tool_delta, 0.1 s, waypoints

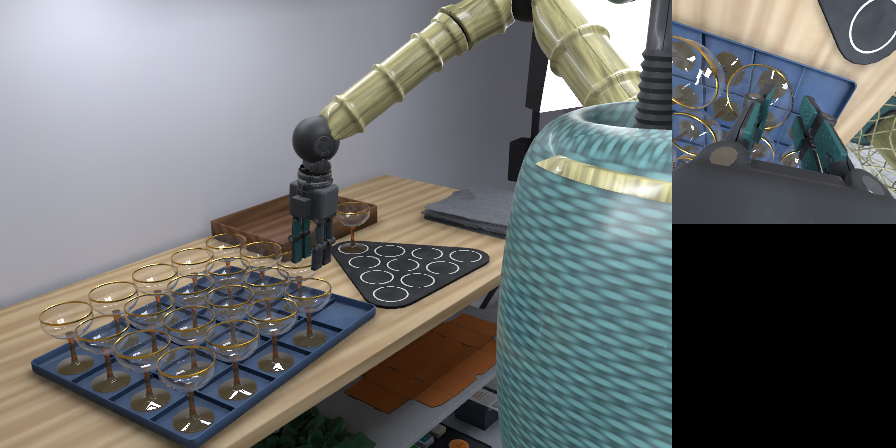R -63 506 1241, -8 100 6, 81 10 -57, 36. Camera 631, -1 34 94, 100 3 0

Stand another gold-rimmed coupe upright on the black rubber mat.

R500501512501500501500
